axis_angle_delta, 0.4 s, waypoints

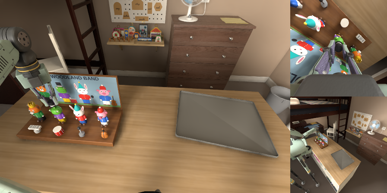R 619 432 956, -1 -1 -100, -63 78 0, 20. Base. Head 5 42. Camera 239 7 1351, 74 6 -67, 9 -100 0

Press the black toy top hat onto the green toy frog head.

position: 0.2 0.0 -0.8; rotation: 0.94 -0.28 -0.19 0.3; gripper: 1.6
base: -0.1 -0.1 0.0
head: 0.9 0.1
